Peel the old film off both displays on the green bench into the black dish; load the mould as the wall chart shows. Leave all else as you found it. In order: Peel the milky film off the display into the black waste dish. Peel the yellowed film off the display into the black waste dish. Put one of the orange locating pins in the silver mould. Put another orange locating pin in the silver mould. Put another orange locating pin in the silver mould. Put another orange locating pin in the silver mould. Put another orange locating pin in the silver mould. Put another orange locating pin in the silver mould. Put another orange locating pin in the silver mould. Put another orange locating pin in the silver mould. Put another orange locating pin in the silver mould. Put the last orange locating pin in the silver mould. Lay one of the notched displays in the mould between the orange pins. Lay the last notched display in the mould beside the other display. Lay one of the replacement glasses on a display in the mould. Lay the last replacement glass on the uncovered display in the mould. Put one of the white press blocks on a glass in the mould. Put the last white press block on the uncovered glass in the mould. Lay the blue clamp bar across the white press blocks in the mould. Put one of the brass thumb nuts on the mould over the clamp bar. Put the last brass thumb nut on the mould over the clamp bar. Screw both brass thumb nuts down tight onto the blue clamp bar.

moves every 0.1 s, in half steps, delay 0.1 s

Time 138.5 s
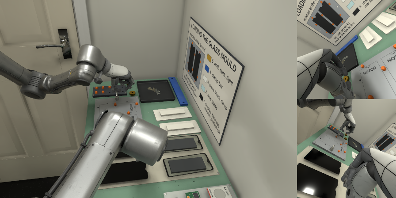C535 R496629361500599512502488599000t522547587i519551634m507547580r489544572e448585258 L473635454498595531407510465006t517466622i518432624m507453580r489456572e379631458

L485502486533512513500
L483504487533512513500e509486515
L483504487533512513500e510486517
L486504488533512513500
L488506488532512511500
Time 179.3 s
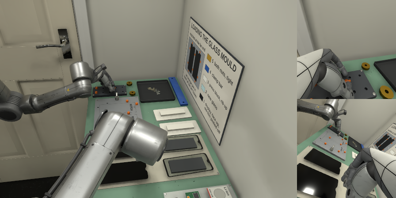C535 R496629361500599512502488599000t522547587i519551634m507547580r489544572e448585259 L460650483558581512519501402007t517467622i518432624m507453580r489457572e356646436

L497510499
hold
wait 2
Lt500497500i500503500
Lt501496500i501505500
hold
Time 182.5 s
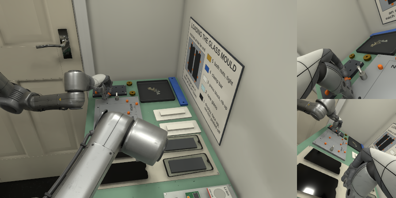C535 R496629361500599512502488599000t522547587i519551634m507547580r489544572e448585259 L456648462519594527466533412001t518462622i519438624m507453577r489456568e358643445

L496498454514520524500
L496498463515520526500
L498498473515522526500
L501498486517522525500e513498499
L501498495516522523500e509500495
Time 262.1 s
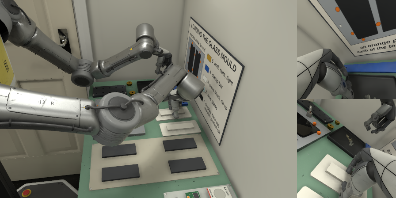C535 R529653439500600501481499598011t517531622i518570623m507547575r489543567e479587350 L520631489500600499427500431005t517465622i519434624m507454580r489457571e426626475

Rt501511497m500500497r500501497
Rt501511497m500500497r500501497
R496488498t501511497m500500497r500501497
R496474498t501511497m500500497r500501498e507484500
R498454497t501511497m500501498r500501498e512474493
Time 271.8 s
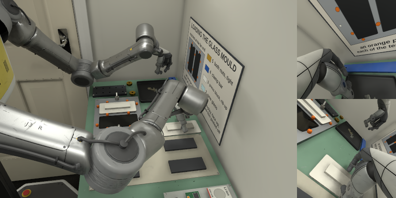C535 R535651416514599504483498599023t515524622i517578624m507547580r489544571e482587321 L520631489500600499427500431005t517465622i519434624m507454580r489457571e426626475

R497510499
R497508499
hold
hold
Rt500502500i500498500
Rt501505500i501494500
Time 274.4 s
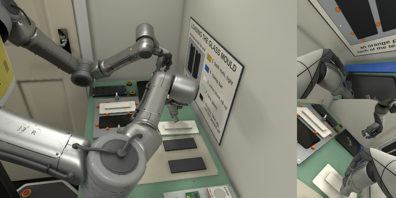C535 R523636415515599504484498599000t519543619i520558619m507549567r489547560e483583310 L520631489500600499427500431005t517465622i519434624m507454580r489457571e426626475

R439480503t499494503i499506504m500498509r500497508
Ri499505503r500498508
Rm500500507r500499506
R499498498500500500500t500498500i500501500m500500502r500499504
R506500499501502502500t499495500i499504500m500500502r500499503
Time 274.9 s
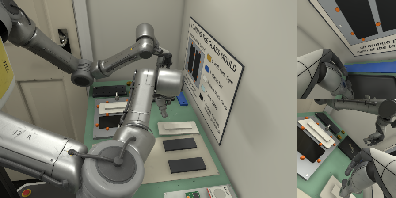C535 R516633416515599504484498599002t517537622i519565624m507547577r489544569e482583308 L520631489500600499427500431005t517465622i519434624m507454580r489457571e426626475

R516506500500504504500t499492500i499507500m500500502
R532514500498504508500t498490500i498510500
R545520501498506513500t498490500i498510500m500500502
R551524500499508514500
R553526499498510513500i500503500
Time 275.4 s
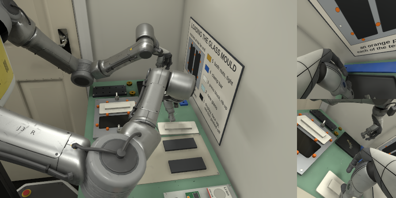C535 R525638416506600503489498599022t515524622i517578624m507547580r489543571e483583314 L520631489500600499427500431005t517465622i519434624m507454580r489457571e426626475

R546530499499508510500
R532536500500506507500
R518536499
R508530498
R501518497500500500500
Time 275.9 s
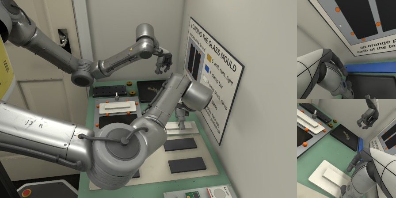C535 R533647416500600502493498600023t515523622i517578624m507547580r489543571e483586322 L520631489500600499427500431005t517465622i519434624m507454580r489457571e426626475

hold
hold
R497506499496500498500
R497514502492500498500
R497514502
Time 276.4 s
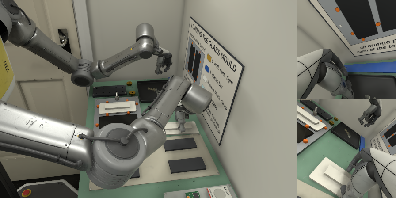C535 R533650416500600499493501600023t515523622i517578624m507547580r489543571e483586324 L520631489500600499427500431005t517465622i519434624m507454580r489457571e426626475

R496512500497500499500
R496510498
R498508497
hold
hold
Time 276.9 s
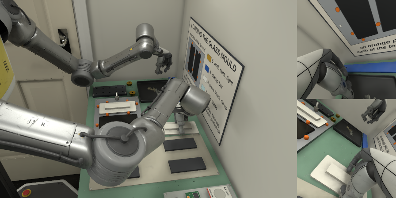C535 R532653416500600498493502600023t515523622i517578624m507547580r489543571e482587325 L520631489500600499427500431005t517465622i519434624m507454580r489457571e426626475

Rt500502500i500498500
Rt501505500i500495500
Rt502509500i501491500
Rt502510500i501490500
Rt500501500i500498500
R497500499t500503499i501497498m500500499r500500499
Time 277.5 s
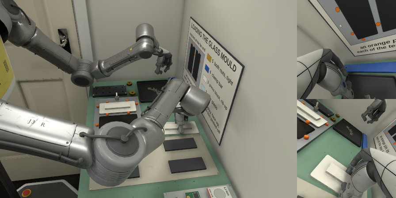C535 R533652416500600498493502600013t516530623i518571624m507547580r489543571e482587325 L520631489500600499427500431005t517465622i519434624m507454580r489457571e426626475

R497500499t500508497i501493496m500500496r500500497
Rt501511497i502490496
Rt500510497m500500496r500500497
Rt501511497i502489496m500500497r500500497
Rt501511497m500500497r500500497
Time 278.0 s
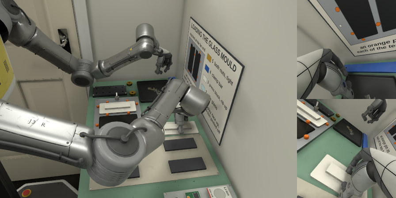C535 R532653416500600498493502600011t516531622i518570623m507547575r489543567e482588325 L520631489500600499427500431005t517465622i519434624m507454580r489457571e426626475

Rt500511497m500500497r500500497
Rt501511497m500500497r500501497
Rt501511497m500500497r500501497
Rt501511497m500500497r500501497
Rt501511497m500501497r500501498
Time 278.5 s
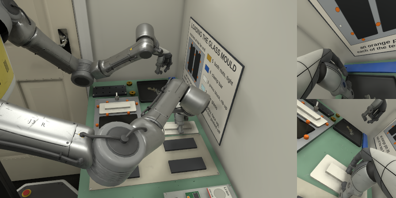C535 R533653416500600498493502600011t516531622i518570623m507547570r489545562e482588325 L520631489500600499427500431005t517465622i519434624m507454580r489457571e426626475

R498496497
Rt501511497i501490497m500501499r500502499
hold
hold
R497488499
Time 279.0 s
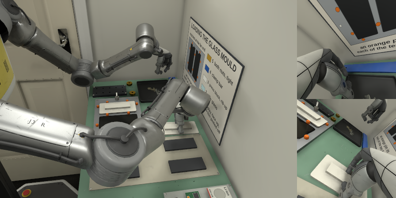C535 R533653416500600498493502600012t517531622i518570623m507548568r489547560e482587325 L520631489500600499427500431005t517465622i519434624m507454580r489457571e426626475

R497474499
R499454498
R495436499e514466492
R484422500
R466418502500498500500
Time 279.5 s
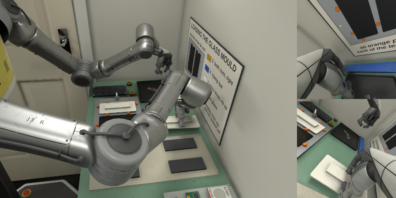C535 R532640416501600498493502600012t517531622i518570623m507548568r489547560e485581321 L520631489500600499427500431005t517465622i519434624m507454580r489457571e426626475

R433442505t501511497i502489496
R402476507501496502500t501511497
R386496507504496502500t501511497
R385498510503496501500t501511497
R383498511501496502500t501511497
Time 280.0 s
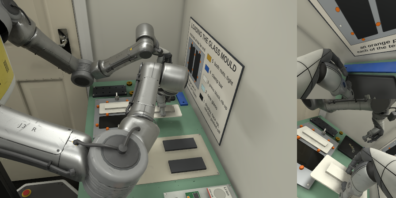C535 R508633419501600499490501600012t516531622i518570623m507548568r489547560e483583311 L520631489500600499427500431005t517465622i519434624m507454580r489457571e426626475

R383498511501494502500t501511497
R385500510504494502500t501511497e488526491
R388500508t501511497e488526495
R397512507501496502500t501511497
R414524507501496502500
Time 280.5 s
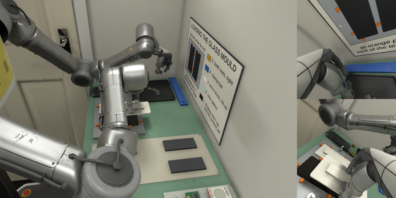C535 R479634422501600501487499599012t516531622i518570623m507548568r489547560e480590309 L520631489500600499427500431005t517465622i519434624m507454580r489457571e426626475

R447544506
R478554502
R495548499
R498532497
R499514498
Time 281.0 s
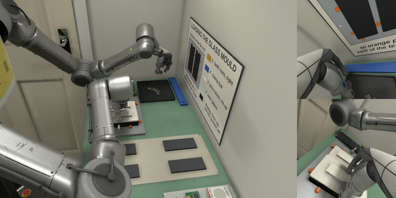C535 R472645423500600501486499599012t516531622i518570623m507548568r489547560e475599310 L520631489500600499427500431005t517465622i519434624m507454580r489457571e426626475

hold
hold
hold
R499504498
R499510498
R499512498500502500500
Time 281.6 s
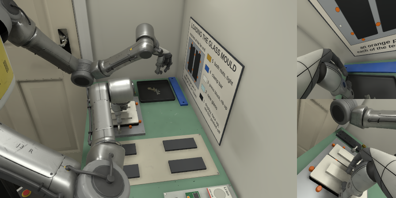C535 R472647423500600501486499599012t516531622i518570623m507548568r489547560e475600310 L520631489500600499427500431005t517465622i519434624m507454580r489457571e426626475

R499510498
hold
hold
hold
Rt501506499i501494498
Rt500499500i500499500
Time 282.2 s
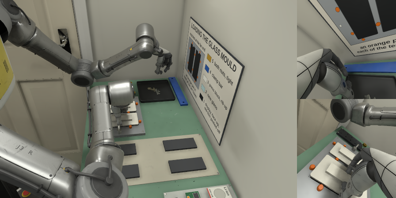C535 R472649423500600501486499599012t516531622i518570623m507548568r489547560e474601310 L520631489500600499427500431005t517465622i519434624m507454580r489457571e426626475

Ri500501500
hold
Rt500500499i500501500
Rt500499500i500501500
R497500499t499495500i499505500m500500501
Rt499493500i499507499m500499506r500498505
Rt499495500r500497507
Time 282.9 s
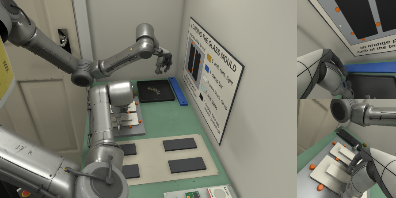C535 R472649423500600501486499599019t516526622i517575624m507548569r489547561e474601310 L520631489500600499427500431005t517465622i519434624m507454580r489457571e426626475

Rm500500507r500497507
Ri500501500m500500506r500499506
Rm500500505
R498492497m500500503
R498480497r500500501
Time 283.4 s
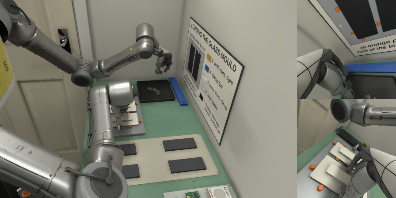C535 R472649423500600501486499599024t515523622i517579623m507547579r489544571e474601310 L520631489500600499427500431005t517465622i519434624m507454580r489457571e426626475

R499458498502502499500
R501434497503504498500
R519428484504506500500
R545442462505506501500
R569460443505506501500
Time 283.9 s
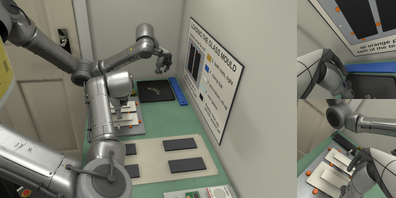C535 R475636420501600504490496599024t515523622i517579623m507547580r489543571e477593305 L520631489500600499427500431005t517465622i519434624m507454580r489457571e426626475

R580478432503508501500
R587488430503508501500
R587490430504508500500
R587490430504508500500
R585490431504506500500
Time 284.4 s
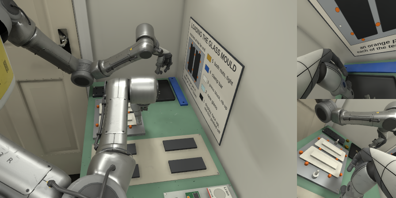C535 R497631403501600508496492600024t515523622i517579623m507547580r489543571e476584288 L520631489500600499427500431005t517465622i519434624m507454580r489457571e426626475

R583490432504506500500
R581488433504508500500
R569492443503506501500
R548494460503504501500
R527494479
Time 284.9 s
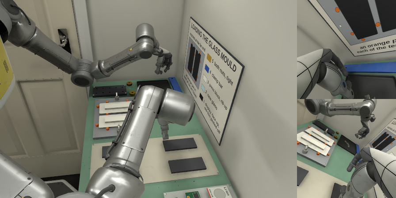C535 R517629387500599512502488599024t515523622i517579623m507547580r489543571e474579280 L520631489500600499427500431005t517465622i519434624m507454580r489457571e426626475

hold
R499498498
hold
hold
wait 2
R497500502
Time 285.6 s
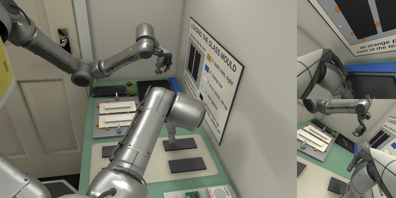C535 R520629385500599512502488599024t515523622i517579623m507547580r489543571e474579280 L520631489500600499427500431005t517465622i519434624m507454580r489457571e426626475

hold
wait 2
Lt500498501i499496501m500500502
Lt503483502i498474507m499500515r500501508
Lt508456496i500444502m497469549r499492536
Lt511442484i509427484m495413547r495447557
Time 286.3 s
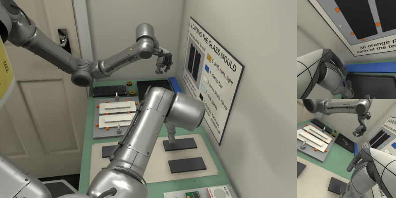C535 R520629385500599512502488599024t515523622i517579623m507547580r489543571e474579280 L520631489500600499427500431003t519454625i517416630m506454591r489458577e426626475

Lt510451478i508447479m499391514r493399533
Li509475485m501420484r494403498
Li505490491
Lt501498498i502499500m501494495
Lt499506501i494522518m499523513r500507505
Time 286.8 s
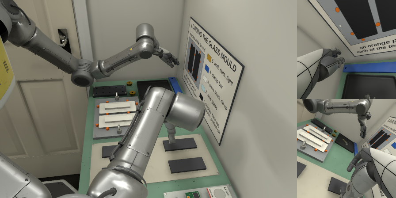C535 R520629385500599512502488599024t515523622i517579623m507547580r489543571e474579280 L520631489500600499427500431036t530398604i528349609m505340617r482350612e426626475

Lt497521499i489558530m499574516r502549519
Lt494540490i492585522m501603480r506594498
Lt494548483i498572506m503580450r507590457
Li501540498m502534452r504552447
Lt499510488m501506478
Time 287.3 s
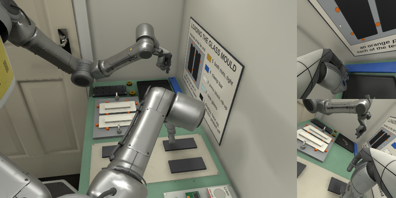C535 R520629385500599512502488599024t515523622i517579623m507547580r489543571e474579280 L520631489500600499427500431000t523444594i518436638m506451593r488453595e426626475

Lt500504497i500505499m501501494
Lt500503499m500500498r500500494
Li500505499r500499495 B497497500
Li500504499m500500499 B488489500
B477479501
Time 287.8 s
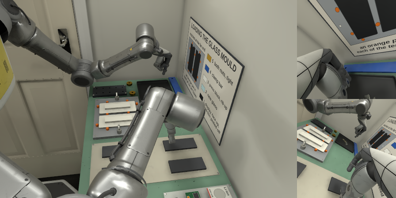C535 R520629385500599512502488599024t515523622i517579623m507547580r489543571e473579280 L520631489500600499427499431000t523452587i518446635m506453581r489457573e426626475

B467470501
B461464501
B459463500
B463467500
R503502505 B472474500
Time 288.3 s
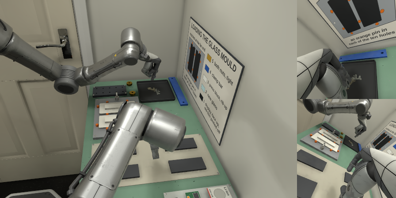C535 R503628364501599513502487599024t515523622i517579623m507547580r489543571e456579258 L503630468500600500427500431000t522452587i519448634m507453580r489457572e408626453

B484485501
hold
hold
hold
hold
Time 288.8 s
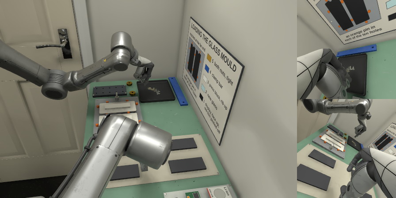C535 R499629360500599512502488599024t515523622i517579623m507547580r489543571e453579255 L499631464500600499427499431000t522452587i519448634m507453580r489457572e405626449

hold
hold
hold
hold
hold
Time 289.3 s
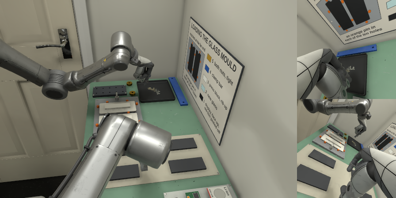C535 R498629359500599512502488599024t515523622i517579623m507547580r489543571e453579254 L498631463500600499427500431000t522452587i519448634m507453580r489457572e405626449

hold
L505498497501504497500
L517502497503510494500
L530506496506520490500
L544508495505526485500
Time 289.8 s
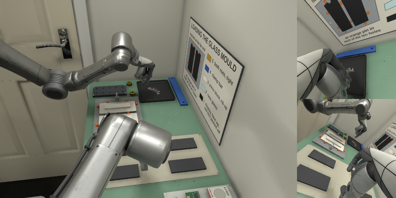C535 R498629359500599512502488599024t515523622i517579623m507547580r489543571e453579254 L501631463503600501424503435000t522452587i519448634m507453580r489457572e404626450

L550508494506530483500
L553510494505532481500
L554510493505534481500
L554510493507534480500
L554510493507532480500
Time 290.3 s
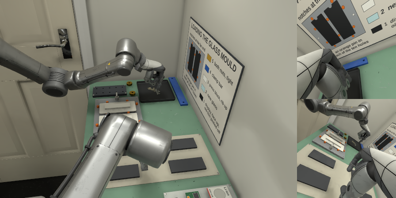C535 R498629359500599512502488599024t515523622i517579623m507547580r489543571e453579254 L516634461518598503410517459000t522452587i519448634m507453580r489457572e404625454

L553510494507532480500
L553508494506534478500
L554508493506534478500
L554510493505532481500
L551514496505532481500
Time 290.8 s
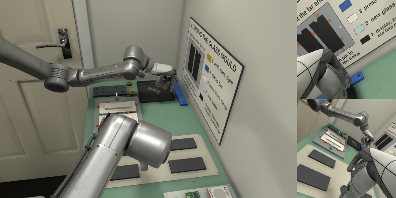C535 R498629359500599512502488599024t515523622i517579623m507547580r489543571e453579254 L530637460533594502407533486000t522452587i519448634m507453580r489457572e405622457

L546522499504526484500
L539526500504518486500
L530530499502510492500
L519528500
L509518499
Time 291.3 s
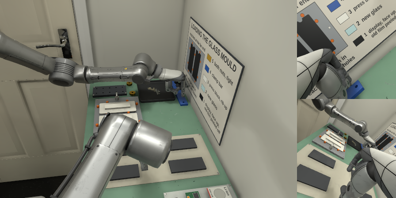C535 R498629359500599512502488599024t515523622i517579623m507547580r489543571e453579254 L542644459544590497410544506000t522452587i519448634m507453580r489457572e411616459

hold
hold
hold
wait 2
L497496499
hold
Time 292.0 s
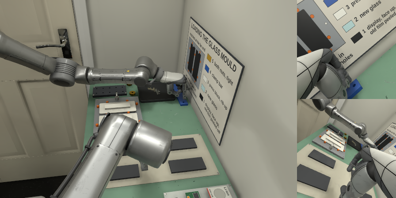C535 R498629359500599512502488599024t515523622i517579623m507547580r489543571e453579254 L543646459544590497410544506000t522452587i519448634m507453580r489457572e411616458

hold
hold
L499506498
L499514498
L499516498
L497514499
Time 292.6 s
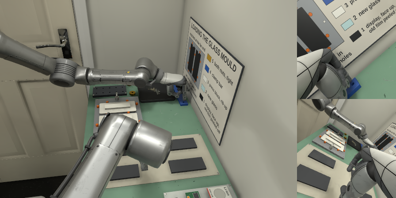C535 R498629359500599512502488599024t515523622i517579623m507547580r489543571e453579254 L544648459544590497410544506000t522452587i519448634m507453580r489457572e411616457

L497512499
L497510499
L497508499
L499512498
L500512496499500503500
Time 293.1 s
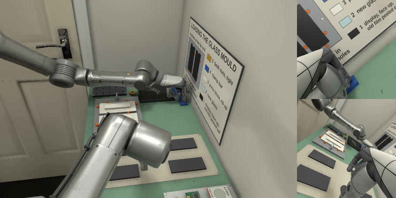C535 R498629359501599512502488599024t515523622i517579623m507547580r489543571e453579254 L543650459545589497411545506000t522452587i519448634m507453580r489457572e411617457

L500512493
L501512486500500504500
L501512478500500504500
L501510469500500507500
L502510464501500509500
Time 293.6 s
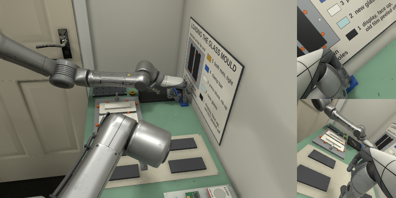C535 R498629359500599512502488599024t515523622i517579623m507547580r489543571e453579255 L544650456542591497410542505000t522452587i518445635m507453580r489457572e412617455

L502510457500500512500i501504499
L503510450500500512500
L503510447501500513500i501506498
L502510445501500513500i501506498
L504512444501502513500
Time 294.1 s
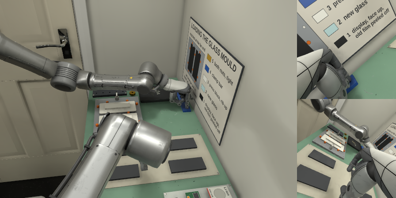C535 R498629359501599512502488599024t515523622i517579623m507547580r489543571e453579254 L545650444534594498406534505000t522452587i519448635m507453580r489457572e417616448

L502512445501502513500
L503512442499500514500
L503512442499500514500i500501500
L503514442501500513500
L502514445501500513500
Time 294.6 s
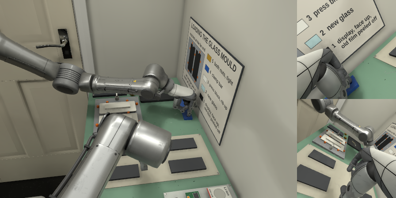C535 R498629359501599512502488599024t515523622i517579623m507547580r489543571e453579254 L546649431525597499403525506000t522453587i519450634m507453580r489457572e422614441

L502514448499500514500
L502516452500500512500i500499500
L500516456500502512500
L495516464i500499500
L488516472500500507500i500500501
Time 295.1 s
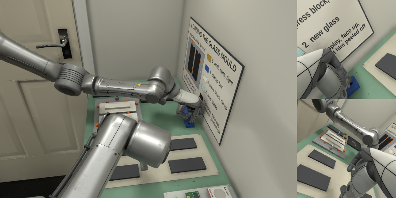C535 R498629359501599512502488599024t515523622i517579623m507547580r489543571e453579255 L547649420516599499402516506000t522453587i519451633m507453580r489457572e427611434

L482516478i500499501
L477516485
L475516489i500498501
L473518493
L471518494
